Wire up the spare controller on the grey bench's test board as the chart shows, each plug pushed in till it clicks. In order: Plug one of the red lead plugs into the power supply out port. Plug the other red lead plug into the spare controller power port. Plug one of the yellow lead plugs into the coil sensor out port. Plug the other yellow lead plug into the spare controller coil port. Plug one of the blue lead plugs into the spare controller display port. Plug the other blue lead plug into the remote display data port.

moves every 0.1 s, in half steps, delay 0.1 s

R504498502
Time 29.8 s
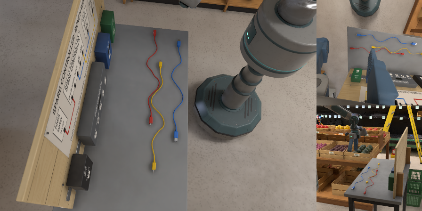C564 R545657425501600500480500402090e626548446

B501503501
B502510502
B504520504
B505530507
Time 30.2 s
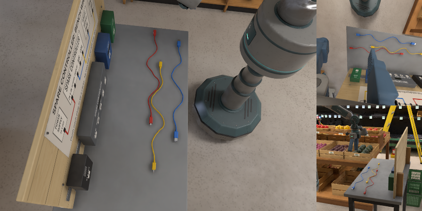C564 R544656423501600500481500402090e626548444

B507539509
B509547510
B510554512
R501498498 B510560513
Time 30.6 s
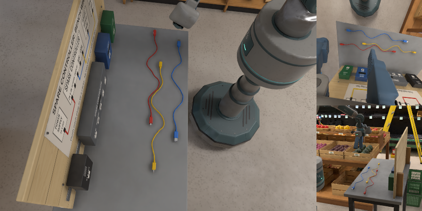C564 R538657401501600500483500401090e620548428

B511564514
B512566515
B512566515
B511565514
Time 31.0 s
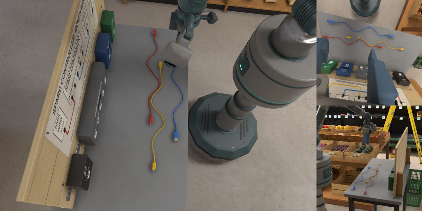C564 R529657364501600500488500401090e609548392

B511563514
B511559513
B510553512
B508546510
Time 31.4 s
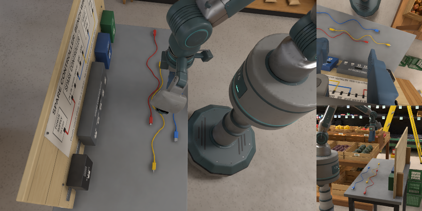C564 R524657334501600500492501400090e602548365

B507538508
B505529507
B503518505
B501508502
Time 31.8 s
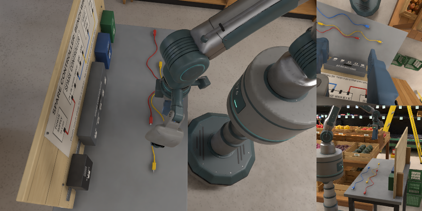C564 R522657318501600501494501400090e600548351

hold
hold
hold
hold
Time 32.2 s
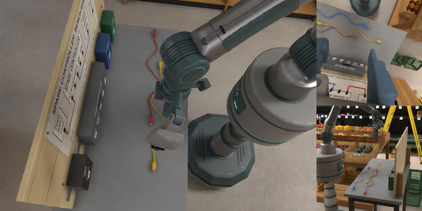C564 R522657318501600500494500400090e599548351

hold
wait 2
R504500502
R502508501e496512498
R502520501e496526498
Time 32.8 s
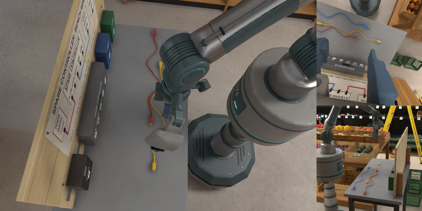C564 R522657318501600500494500400090e599548350

R503532504e496538500
R503542504e494542499
R504546502e492544498
R502546501e495544497
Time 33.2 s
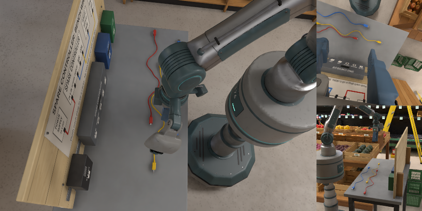C564 R522664318501600500494500400090e599555350

R502540501e496544498
R503536504e498542499
R503536504e498542499
R504538502e496542498
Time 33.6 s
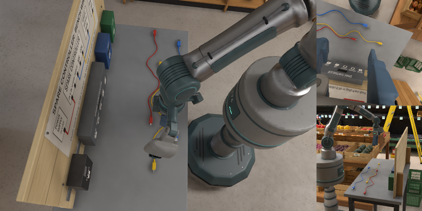C564 R522675318501600500494500400090e599566350

R502538501e496542498
R502538501e496542498
R503538504e498542499
R503536504e498542499
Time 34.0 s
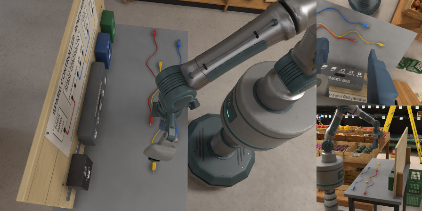C564 R522684318501600500494500400090e598575350

R504536502e498542499
R502532501e500542500
R502520501e502536501
hold
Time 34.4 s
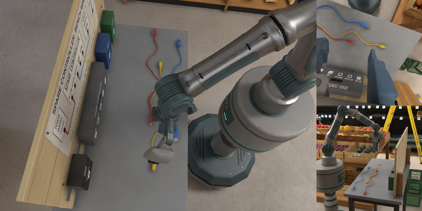C564 R522692318501600500494500400090e599582350

hold
hold
hold
hold
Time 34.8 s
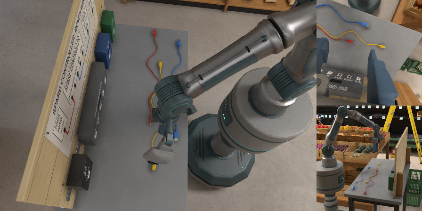C564 R522692318501600500494500400090e599584350

R501506507500494500460
R499514515498486499460
R497518519496476500460
R496518521496468500460
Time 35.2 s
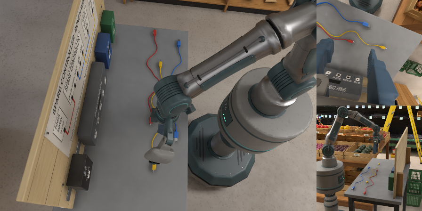C564 R521695320501600499502499400058e598584351

R496518521496466498472
R494520520496466498500
R494522520494466499500
R495522522494464499500
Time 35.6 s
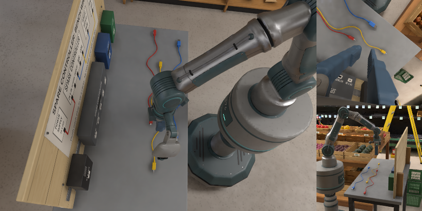C564 R519700323503600496528496404022e595586352

R497520523496464498500
R498520521496466498500
R496522521496466498500
R496522521496466498500
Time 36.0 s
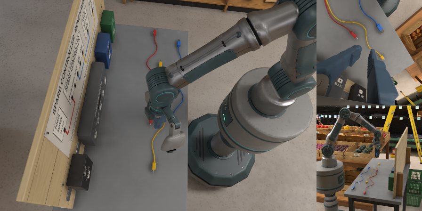C564 R518704328505600494550492414022e592587353

R496522521496464498500
R496522521497464496500
R496522521497466496500
R496522521497466496500
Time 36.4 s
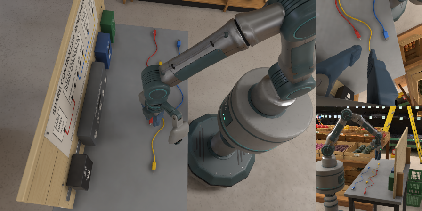C564 R517710332510599493571488431022e586590354

R497522519497466496500
R497522519497466496500
R499524520497464496500
R498524521497464496500
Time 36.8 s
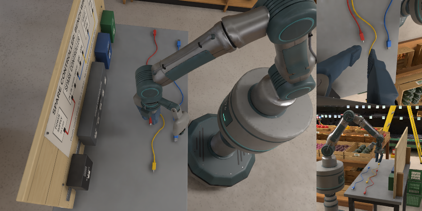C564 R516716336515599494588484455022e580594355

R496522521498466495500
R497522519500466496500
R497522519499466497500
R498520517497470496500
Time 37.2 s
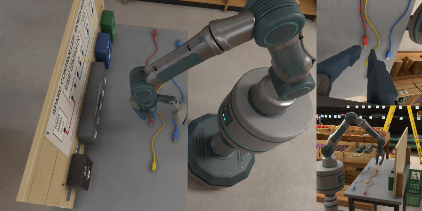C564 R515721340520598497596480481022e574598355

R499516515499478497500
R500510509500484500500
R502502505500492500500
hold
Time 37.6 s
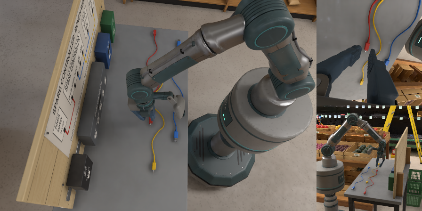C564 R514725343522598499598478496022e572600356

R502498501500500500500
hold
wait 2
R502496501
R504494502
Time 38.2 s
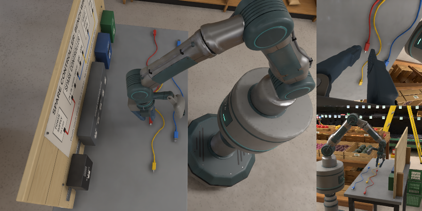C564 R514725343522598499598478497022e572600356

hold
hold
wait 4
R504514509
R507532517500498500500
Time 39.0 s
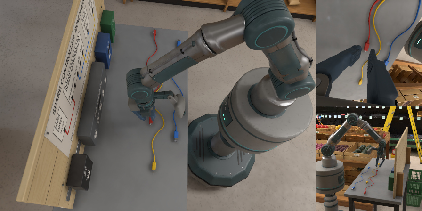C564 R514724343522598499598478497022e572600356

R510542519
R511544517
R511536510
R507526504
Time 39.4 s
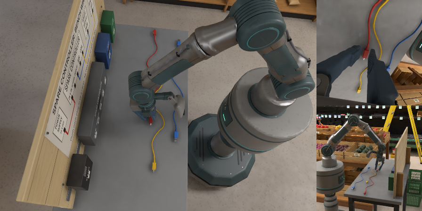C564 R516734347522597499597478498022e568603357

R506518501
R504514500
R504510500500498500500
R506510501500498500479
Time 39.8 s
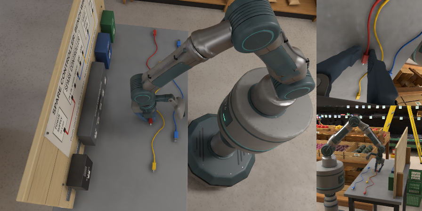C564 R516737347521598499598479498021e567604356

hold
R506510501499500497500
hold
hold
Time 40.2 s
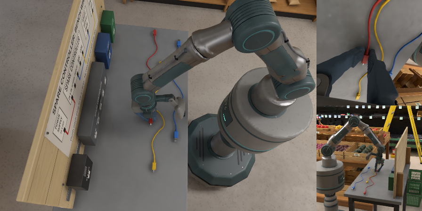C564 R516737347522598500598478498013e567604356

hold
hold
hold
R504486500
R505462496500502500500
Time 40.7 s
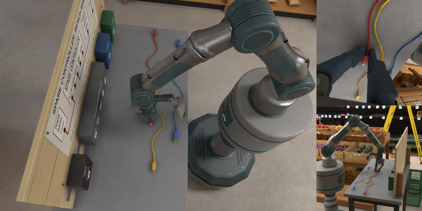C564 R517737347522598499597478498013e567604356

R497444476500514500500
R490446454502526501500
R484462440501534503500
R481474433499536502500
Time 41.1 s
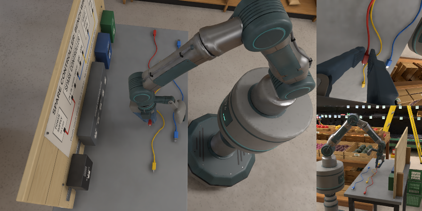C564 R514727338521598497596479481013e572600354

R481478433499536502500
R480480435499538502500
R482480434499538502500
R482480434498536504500
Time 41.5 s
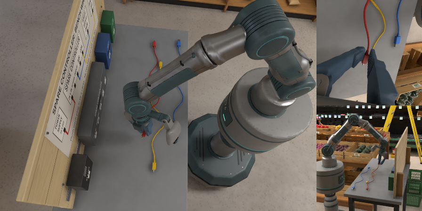C564 R510723325519598493588480457013e571601350

R482480434498536504500
R482480436499536502500
R481482438499536502500
R479482437501538503500
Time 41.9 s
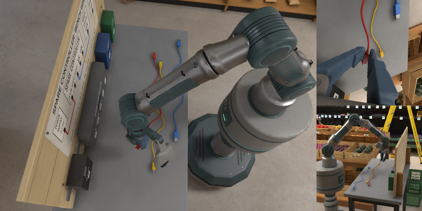C564 R506719310515598489573482435013e572602344

R476482438500538504500
R471486440498536504500
R466492444499536502500
R461494446499536502500
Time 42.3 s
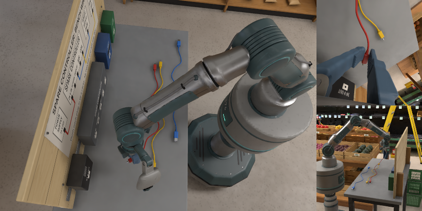C564 R499717295509599486549483414013e570607337

R456496450501538503500
R453500455501538503500
R449504464501536503500
R446508474499536502500
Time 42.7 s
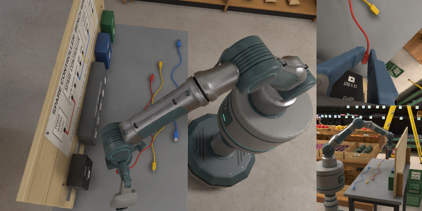C564 R488717285504599486523485404013e564615332

R445512485499536502500
R446514492501534503500
R458510498501526503500
R471506503501516503500
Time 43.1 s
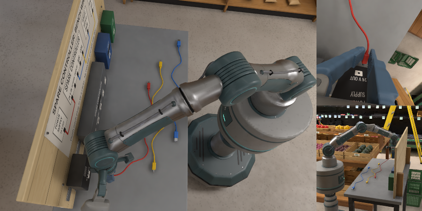C564 R476721282500599486498486401013e558625329

R487502504499508502500
hold
hold
hold
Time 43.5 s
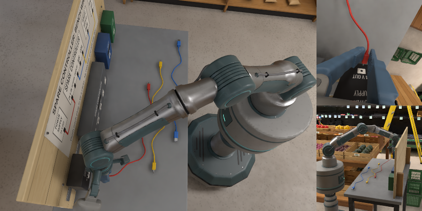C564 R474721282499599486495486401013e557627329

hold
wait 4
R490494502
R478492502501502498500
R480494503
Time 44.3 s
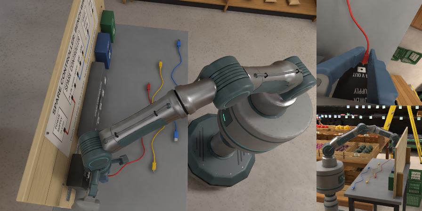C564 R472721282499599486495486401013e557628329

R485496503
R487496502
R485498503
R482498504
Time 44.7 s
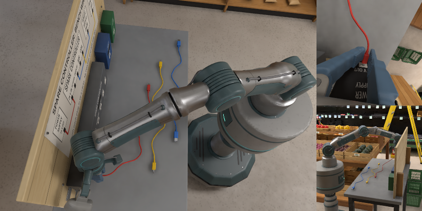C564 R468721282501599486494486401013e553635329

R480498503
R483498502
hold
R495498502
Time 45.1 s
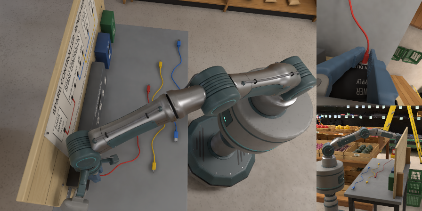C564 R467721282501599487494487401012e551638329

R499498502
R501498503
R504498502
hold
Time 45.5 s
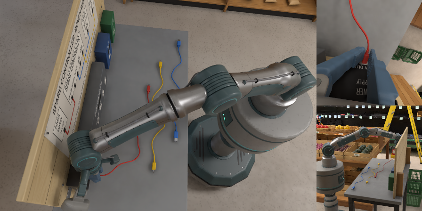C564 R467721282500599486494486401012e552636329

hold
R504498502500500500512
hold
hold
hold
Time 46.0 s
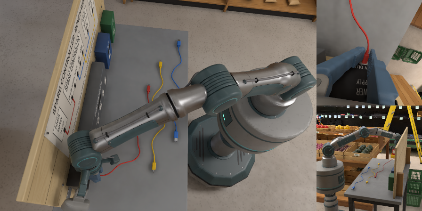C564 R467721282500599486494486401013e552636329

hold
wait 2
R505496503
hold
R504494505
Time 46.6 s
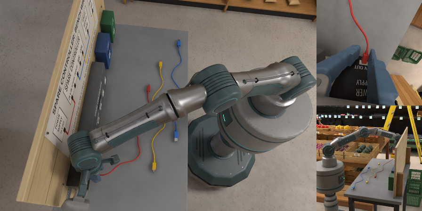C564 R467721282500599486494486401025e552636329

hold
hold
hold
R504474502
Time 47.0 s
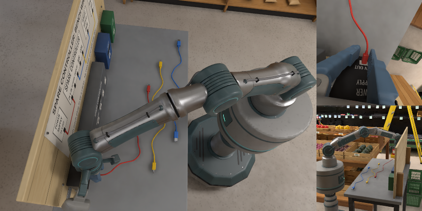C564 R467721282500599486494486401025e553635329

R509454505500504500497
R531448518499514502500
R556460536499526502500
R562472555497532501500
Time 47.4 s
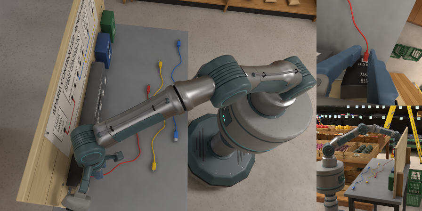C564 R473712286498599486484486402022e559622332

R552486568498534499500
R541498580500536500500
R536502587500536500500
R533502587499536502500
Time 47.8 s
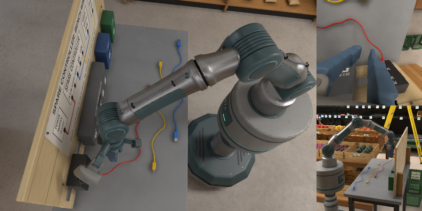C564 R483711303494599486458484411022e568606342

R533504587499536502500
R533504587500534500500
R533504587500534500500
R533506587499536502500
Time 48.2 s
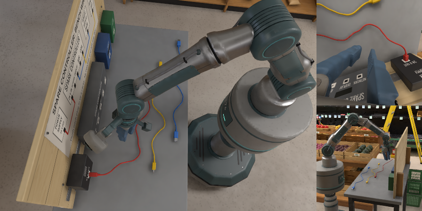C564 R489713322489598487436483425022e575598350

R533508587499536502500
R533508587500536500500
R533510587500536500500
R533512587502534501500
